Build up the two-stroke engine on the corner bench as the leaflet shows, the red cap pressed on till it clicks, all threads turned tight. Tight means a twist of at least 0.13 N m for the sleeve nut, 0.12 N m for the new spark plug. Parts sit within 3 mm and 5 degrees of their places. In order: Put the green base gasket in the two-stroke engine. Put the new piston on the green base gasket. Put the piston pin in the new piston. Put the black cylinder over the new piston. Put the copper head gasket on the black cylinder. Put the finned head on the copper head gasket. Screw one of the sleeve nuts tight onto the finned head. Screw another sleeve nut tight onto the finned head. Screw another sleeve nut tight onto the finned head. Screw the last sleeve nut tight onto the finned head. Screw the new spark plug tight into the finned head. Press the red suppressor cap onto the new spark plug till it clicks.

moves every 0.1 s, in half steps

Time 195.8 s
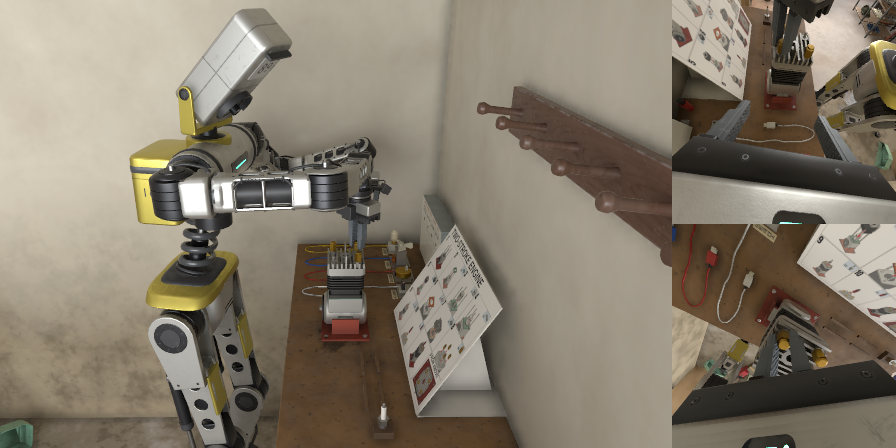C522 R512650584500600500563500423016e493586515 L513642624487564424401500516090e454631683

R499502499500612500500e500488503
R499502499500612500500
R499502499500612500500
R499502499500612500500
R499502499500612500500
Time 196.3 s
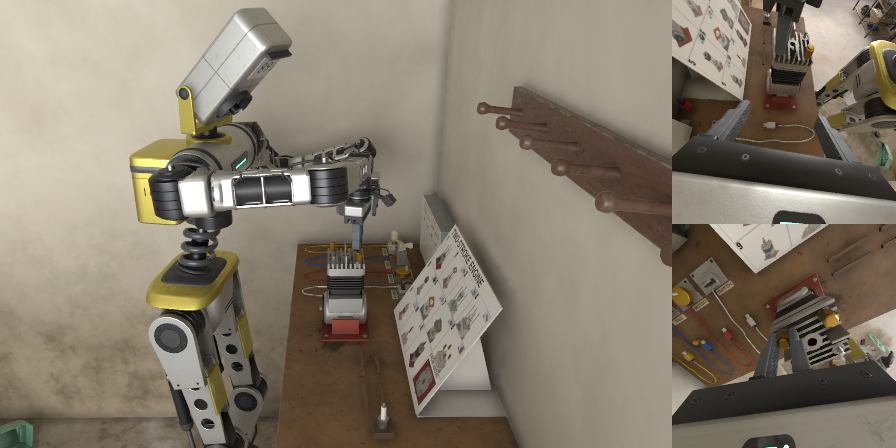C522 R512650584500600500464500407016e493584515 L513642624487564424401500516090e454630683

R499502499500610500500
R499502499500610500500
R499502499500608500500
R499502499500574500500
R499502499500530500500
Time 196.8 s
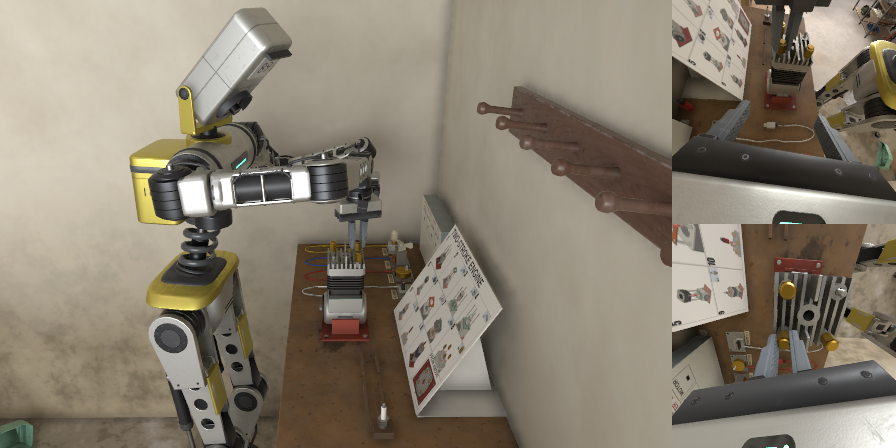C522 R512650584500600500404500473016e493582515 L513642624487564424401500516090e454630683

hold
hold
R499502499500500500510
R499502499500500500509
hold
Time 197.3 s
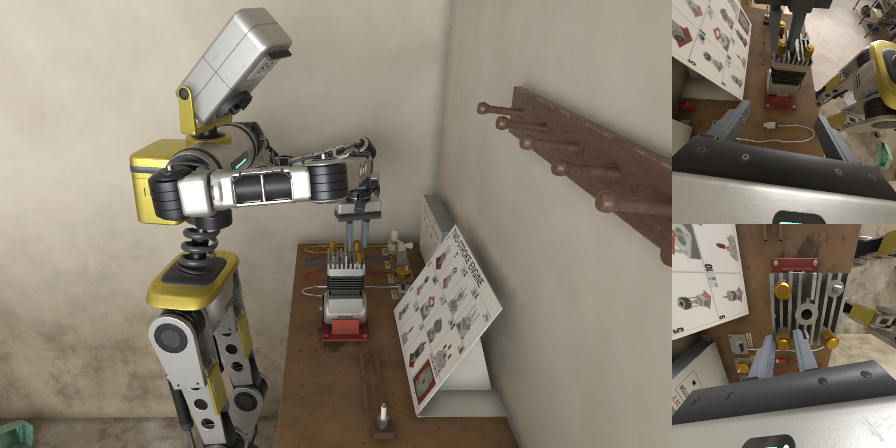C522 R512650584500600500403500476025e493582515 L513642624487564424401500516090e454630683

hold
R500500500500480500500
R500498500500434500500
R500498500500398500500
R500500500500384500500
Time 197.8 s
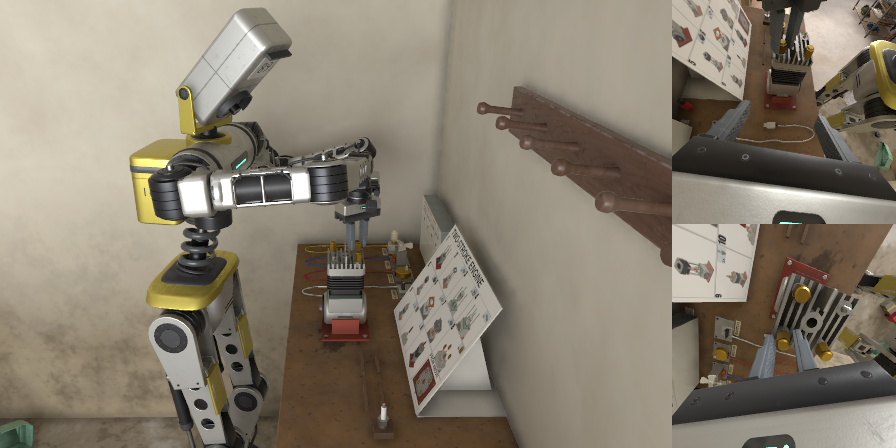C522 R512650584500600500422500437025e493583515 L513642624487564424401500516090e454630683

R500500500500382500500
R500500500500382500500
R500500500500382500500
R500500500500382500500
R500500500500382500500
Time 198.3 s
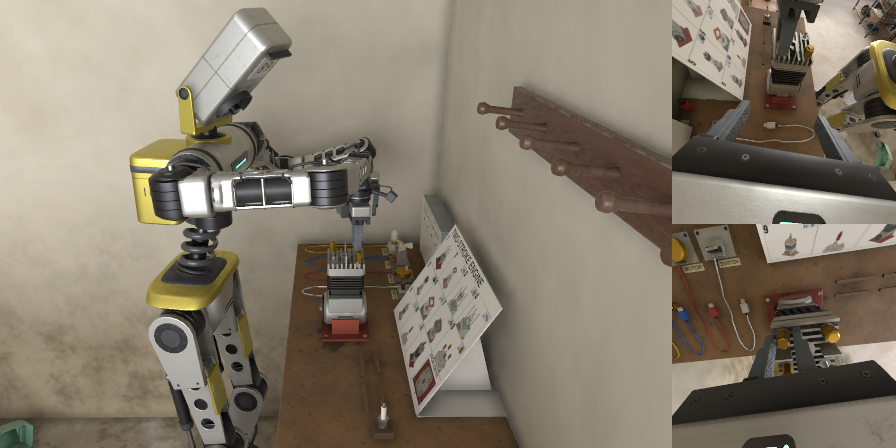C522 R512650584500600500523500403025e493585515 L513642624487564424401500516090e454630683

R500500500500382500500
R501500501500382500500
R501500501500382500500
R500500500500382500500
R499500499500382500500
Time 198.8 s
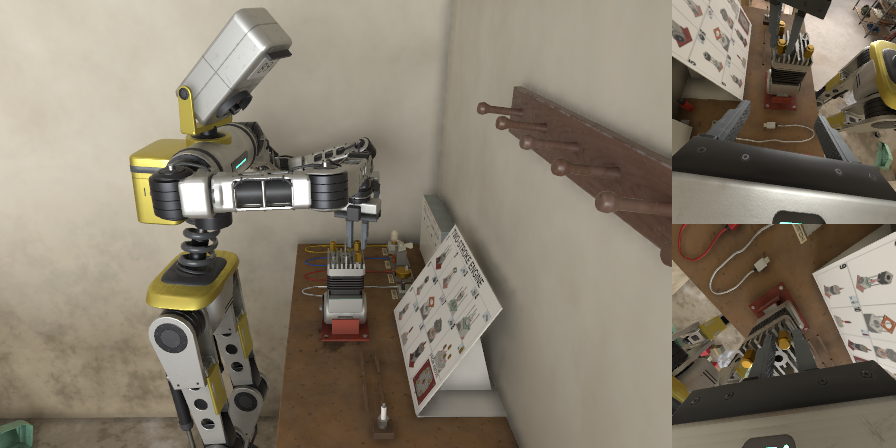C522 R512650584500600500598500479025e493586515 L513642624487564424401500516090e454630683

R500500500500382500500
R500500500500382500500
R500500500500382500500
R500500500500382500500
R500502500500394500500
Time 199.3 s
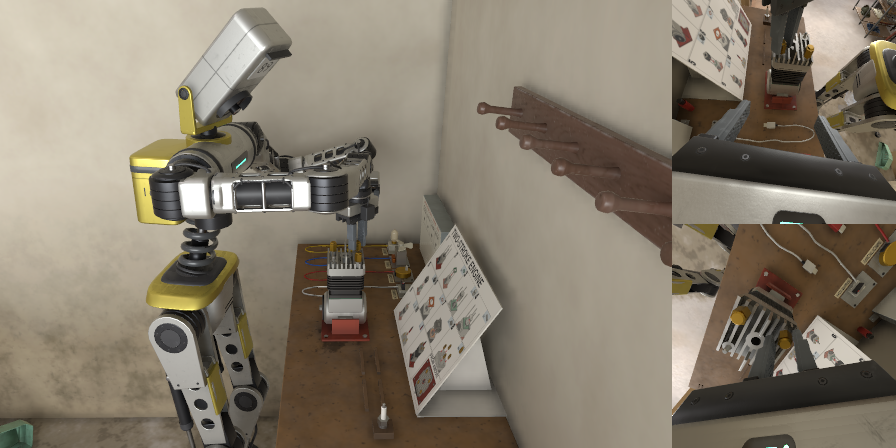C522 R512650584501600500562499579025e493587514 L513642624487564424401500516090e454630683

R500500500500426500500
R500500500499456501500
hold
R500500500500496500475
R500500500
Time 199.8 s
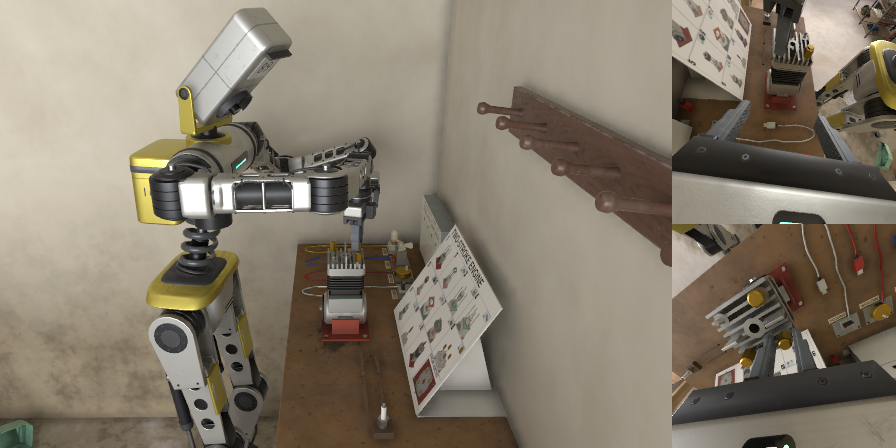C522 R512650584500600500527500596016e493587514 L513642624487564424401500516090e454630683

hold
hold
R500500497500518500500
R500500497500560500500
R500500497500596500500
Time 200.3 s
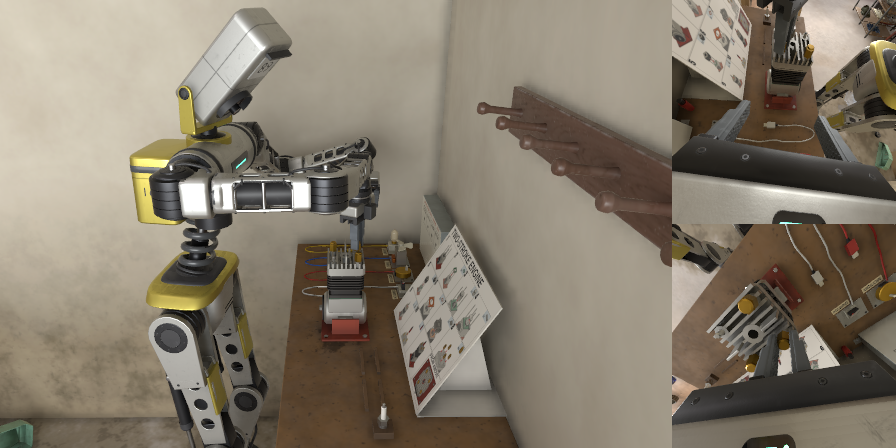C522 R512650584500600500554500584016e493587514 L513642624487564424401500516090e454630683

R500500497500610500500
R500500497500612500500
R500500497500612500500
R500500497500612500500
R500500497500612500500
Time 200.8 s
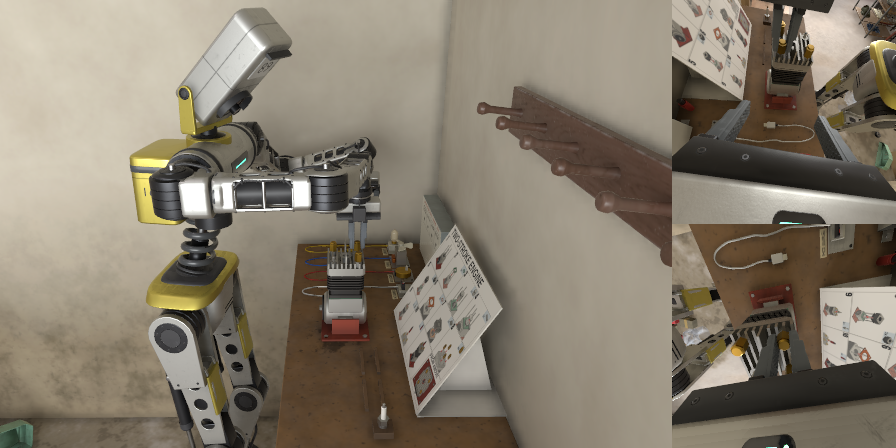C522 R512650584500600500600500496016e493587515 L513642624487564424401500516090e454630683

R500500497500612500500
R500500497500612500500
R499500499500612500500
R497500497500612500500e500490500
R497500497500612500500
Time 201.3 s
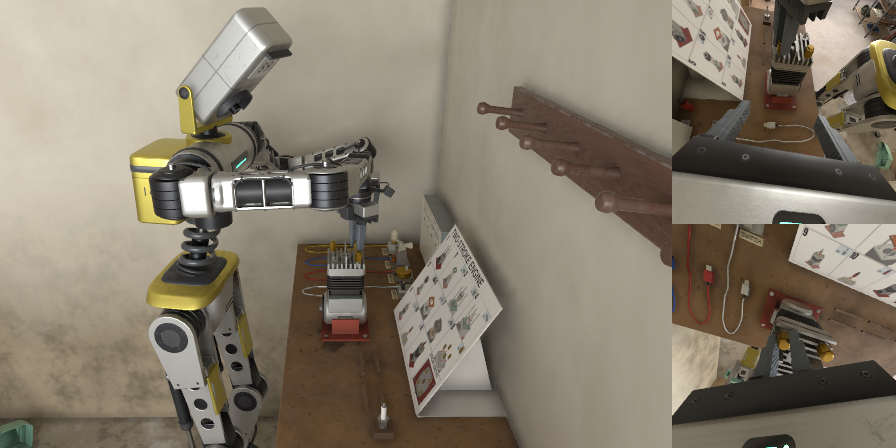C522 R512650584500600500546500411016e493586515 L513642624487564424401500516090e454630683

R497500497500612500500
R499500499500612500500
R499500499500612500500
R499500499500612500500
R499500499500612500500
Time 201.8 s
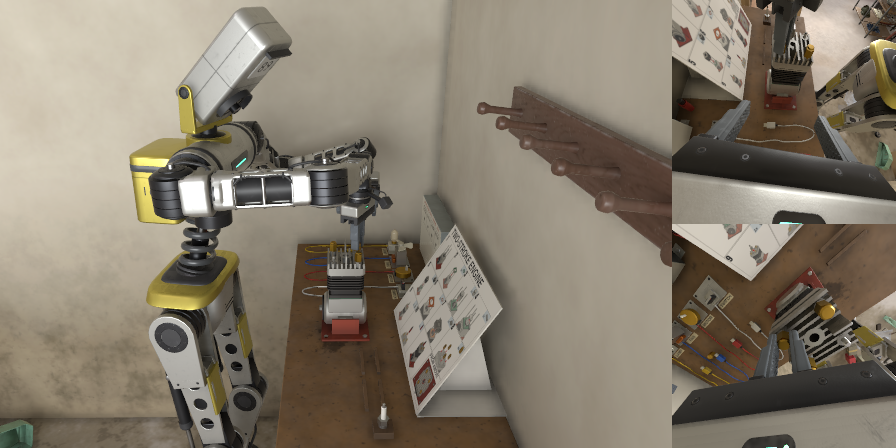C522 R512650584500600500446500416016e493584515 L513642624487564424401500516090e453630683

R499500499500612500500
R499500499500610500500
R499500499500592500500
R499500499500550500500
hold
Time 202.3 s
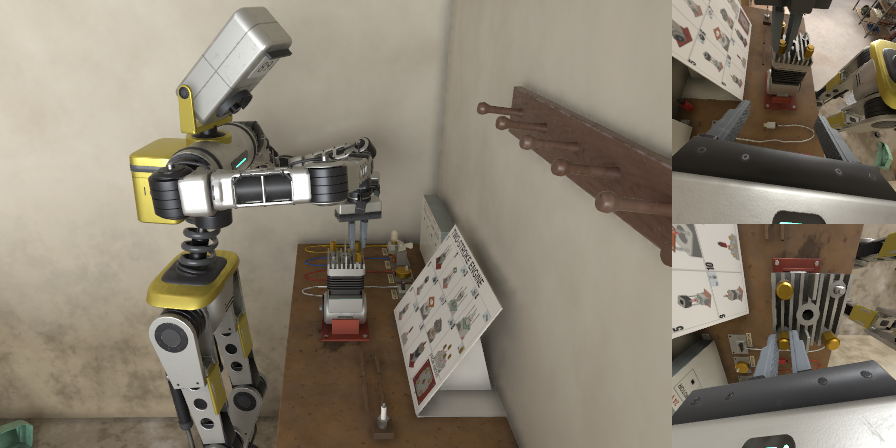C522 R512650584500600500403500475016e493583515 L513642624487564424401500516090e453630683

R499500499500502500500
hold
hold
R499500499500498500510
R499500499500498500509
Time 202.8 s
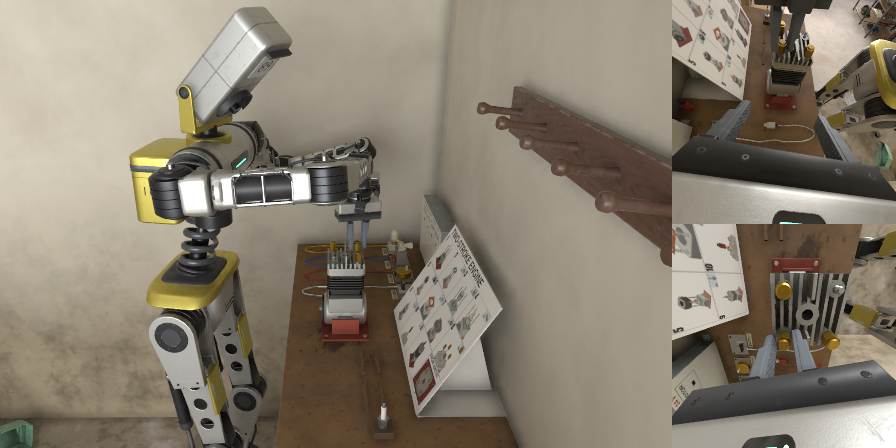C522 R512650584500600500403500476025e493583515 L513642624487564424401500516090e453630683

hold
hold
R501500501500482500500
R500500500500436500500
R500500500500398500500
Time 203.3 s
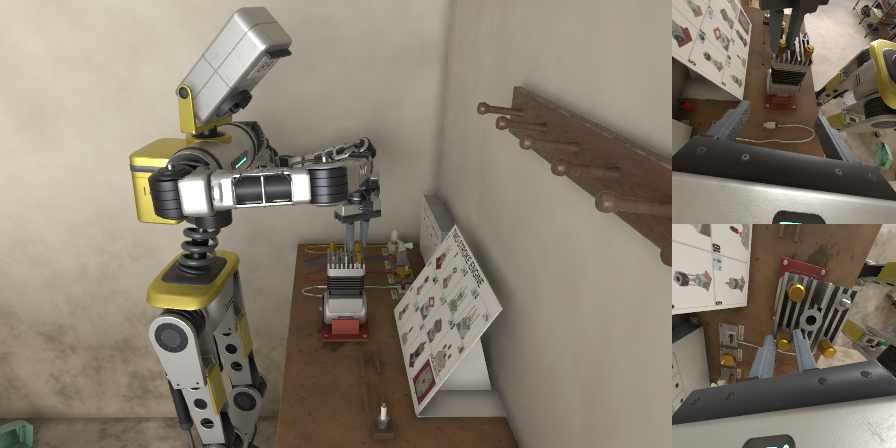C522 R512650584500600500416500446025e493583515 L513642624487564424401500516090e453630683

R500500500500384500500
R500500500500382500500
R500500500500382500500
R500500500500382500500
R500500500500382500500
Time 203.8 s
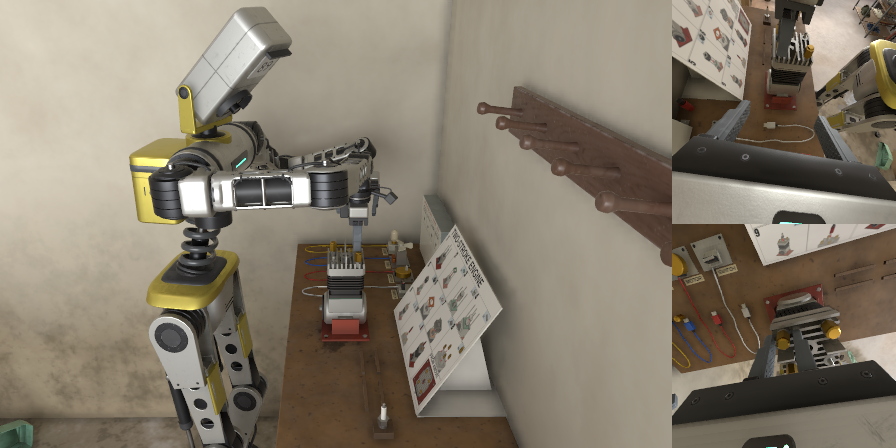C522 R512650584500600500512500401025e493585515 L513642624487564424401500516090e453630683

R500500500500382500500
R500500500500382500500
R500500500500382500500
R500500500500382500500
R500500500500382500500
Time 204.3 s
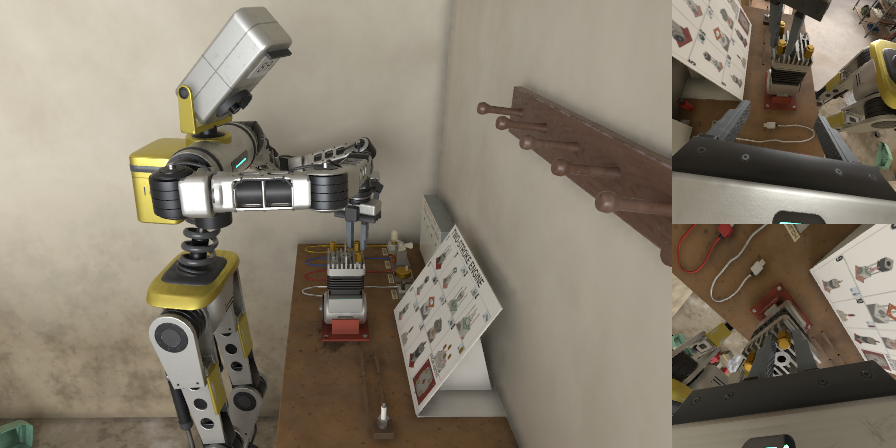C522 R512650584500600500595500468025e493586515 L513642624487564424401500516090e453630683

R500500500500382500500
R500500500500382500500
R500500500500382500500
R500500500500382500500
R500500500500382500500
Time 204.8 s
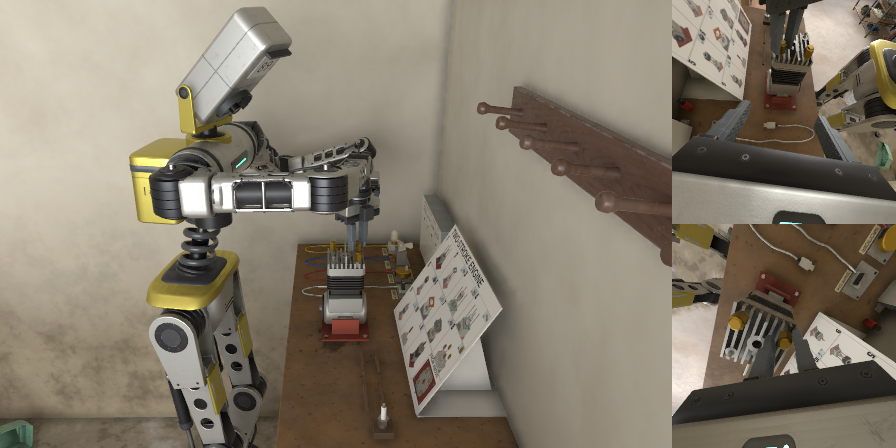C522 R512650584500600500570500571025e493587514 L513642624487564424401500516090e453630683

R500500500500394500500
R500500500500424500500
R500500500500456500500
R500500500500482500500
R500500500500496500475
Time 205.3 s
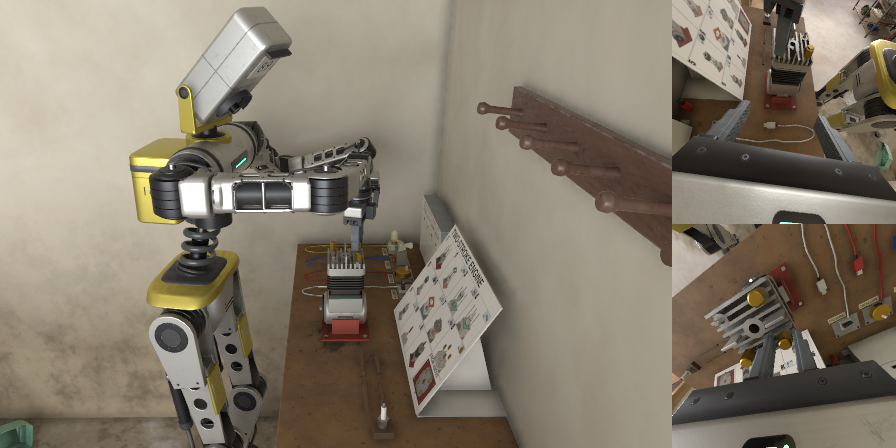C522 R512650584500600500527500596025e493587514 L513642624487564424401500516090e453630683

hold
hold
hold
R499500499499518501500
R499500499499560501500
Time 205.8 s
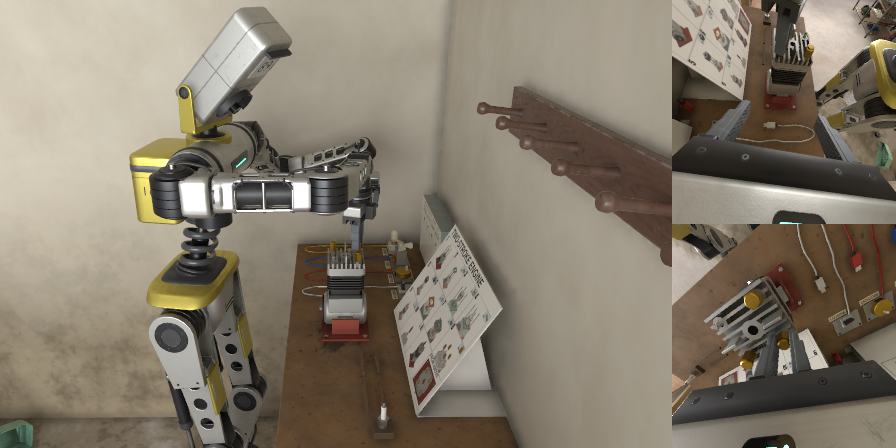C522 R512650584500600500538499593016e493588514 L513642624487564424401500516090e453630683

R500500497500596500500
R500500497500610500500
R500500497500612500500
R500500497500610500500
R500500497500610500500
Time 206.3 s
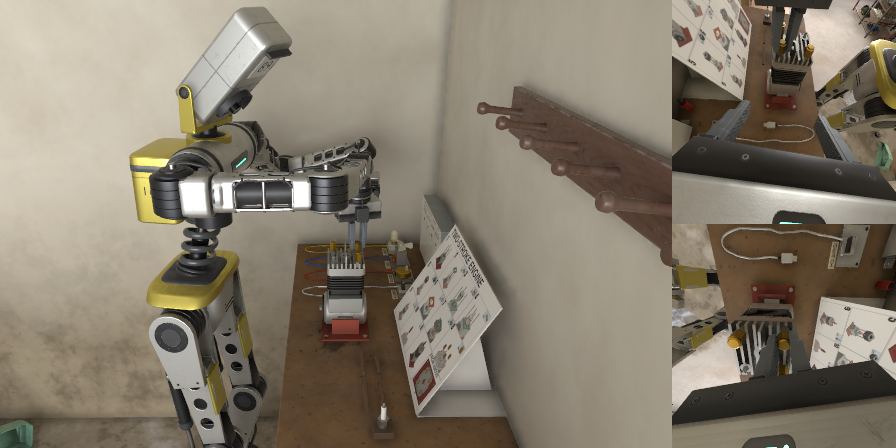C522 R512650584500600500599500517016e493587514 L513642624487564424401500516090e453630683

R500500497500612500500
R500500497500612500500
R499500499500612500500
R499500499500612500500e500492503
R499500499500612500500
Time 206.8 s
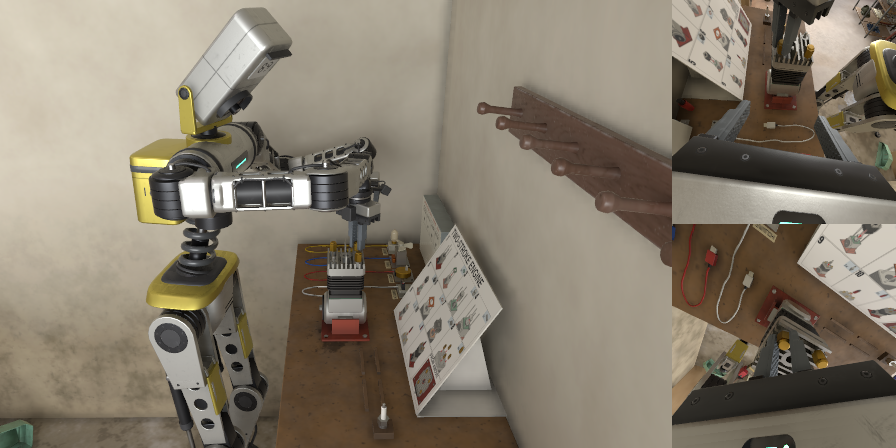C522 R512650584500600500564500423016e493586515 L513642624487564424401499516090e454630683

R499500499500612500500
R499500499500610500500
R499500499500610500500
R499500499500612500500
R499500499500612500500
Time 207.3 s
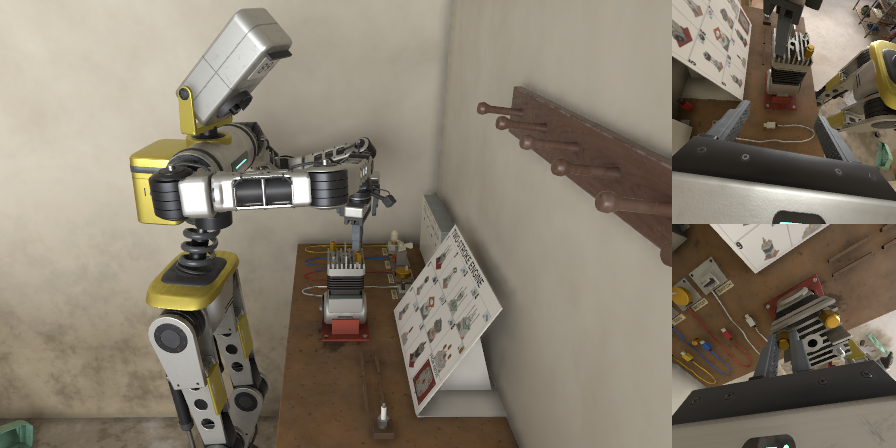C522 R512650584500600500465500406016e493585515 L513642624487564424401500516090e454630683

R499500499500610500500
R499500499500610500500
R499500499500610500500
R499500499500594500500
R499500499500550500500
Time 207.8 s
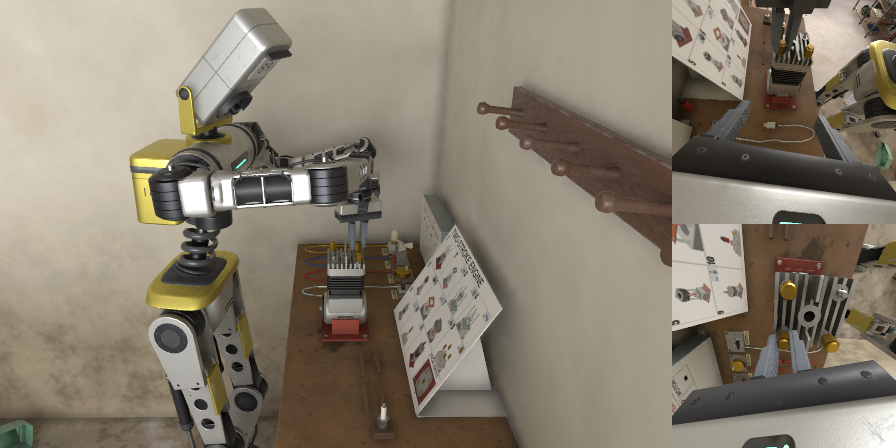C522 R512650584500600500404500473016e493584515 L513642624487564424401500516090e454630683

R499500499500514500500
hold
hold
R499500499500500500510
R499500499500500500509
hold
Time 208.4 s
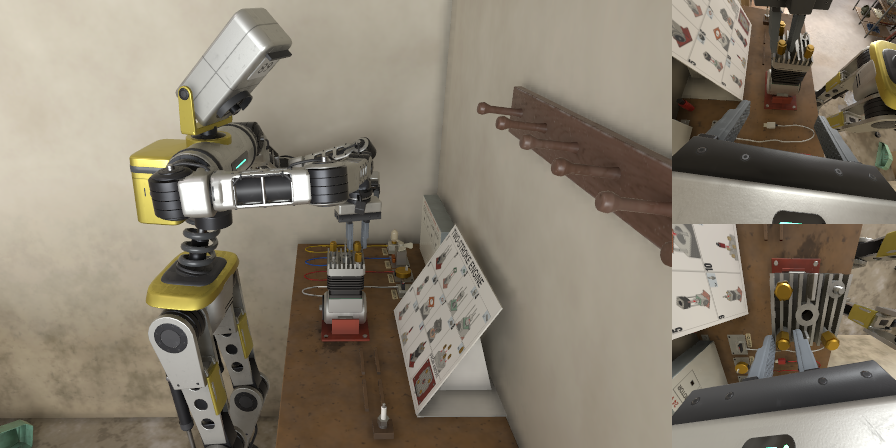C522 R512650584500600500403500475025e493583515 L513642624487564424401500516090e454630683

hold
R501500501500480500500
R500500500500434500500
R500500500500398500500
R500500500500384500500
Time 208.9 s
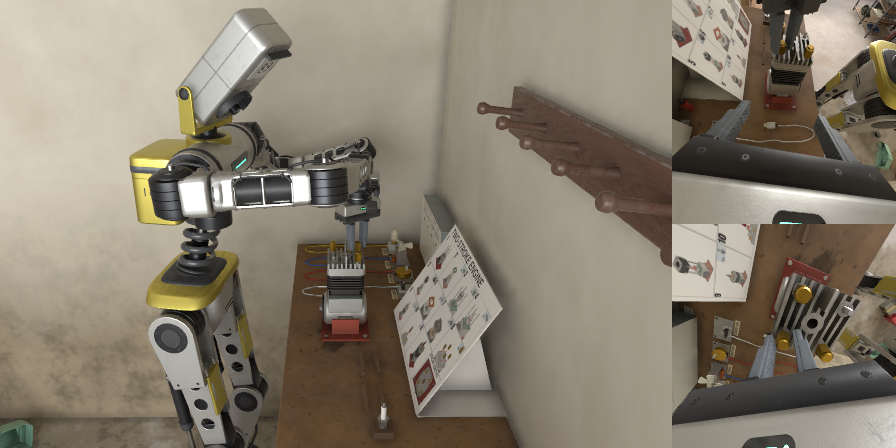C522 R512650584500600500423500436025e493584515 L513642624487564424401500516090e454630683

R500500500500382500500
R500500500500382500500
R500500500500382500500
R500500500500382500500
R500500500500382500500
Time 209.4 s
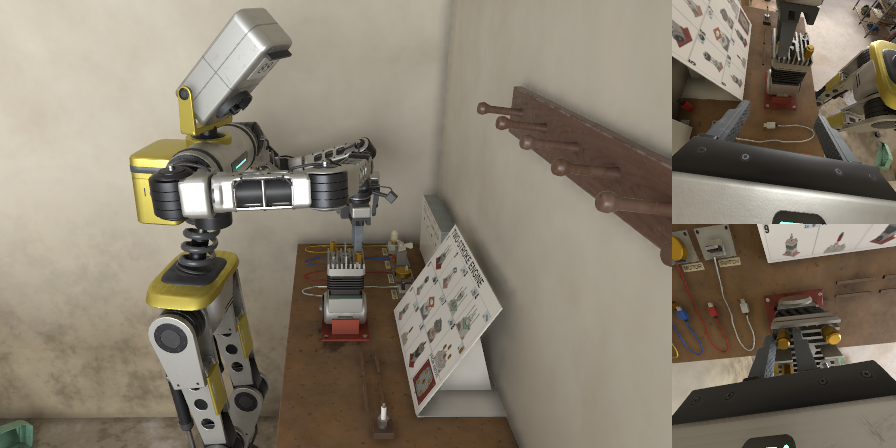C522 R512650584500600500524500403025e493586515 L513642624487564424401500516090e454630683

R500500500500382500500
R500500500500382500500
R500500500500382500500
R500500500500382500500
R500500500500382500500
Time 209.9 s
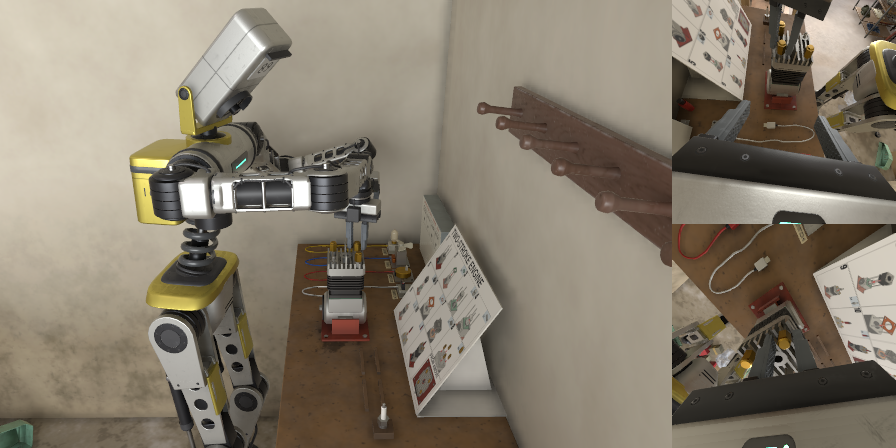C522 R512650584500600500598500480025e493587515 L513642624487564424401500516090e454630683

R500500500500382500500
R500500500500382500500
R500500500500382500500
R500500500500382500500
R500500500499394501500
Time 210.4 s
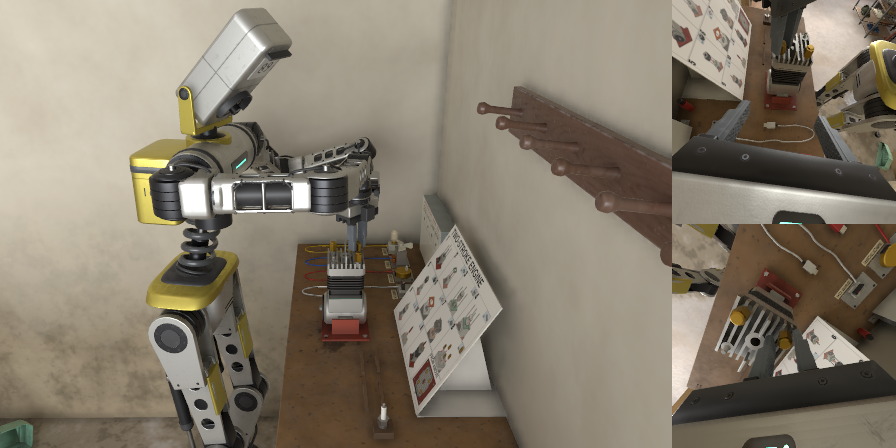C522 R512650584501600500561499579025e493588514 L513642624487564424401500516090e454630683

R500500500499426501500
R500500500500456500500
R500500500
R500500500500496500475
hold
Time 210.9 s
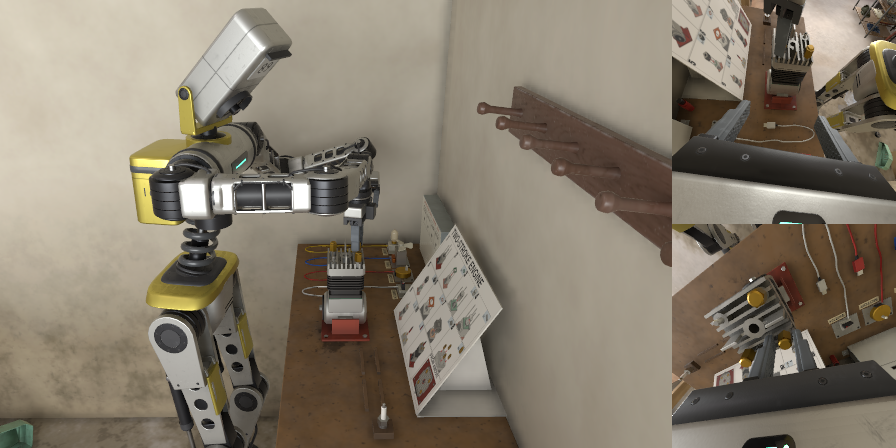C522 R512650584500600500526500596018e493588514 L513642624487564424401500516090e454630683

hold
hold
R499500499500518500500
R499500499500562500500
R499500499500600500500
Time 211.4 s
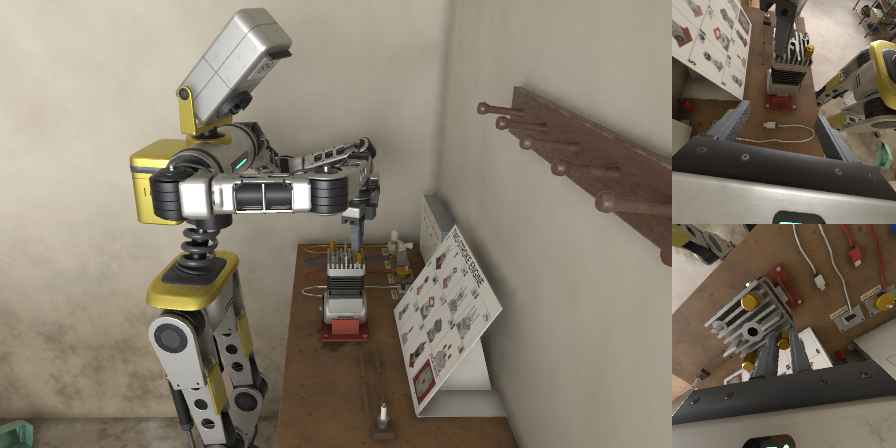C522 R512650584500600500545500589016e493588514 L513642624487564424401500516090e454630683

R499500499500614500500
R499500499500616500500
R499500499500618500500
R499500499500618500500
R499500499500616500500e500490503
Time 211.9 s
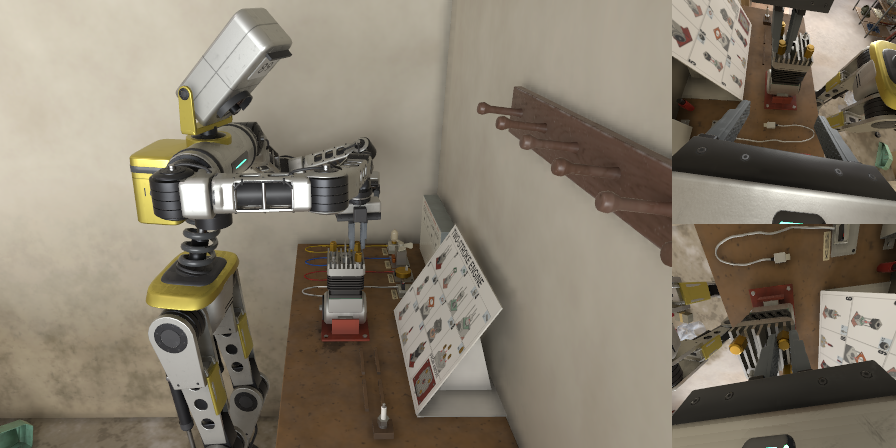C522 R512650584500600500600500501016e493587515 L513642624487564424401500516090e454630683

R499500499500616500500
R499500499500616500500
R499500499500616500500
R499500499500616500500
R499500499500616500500
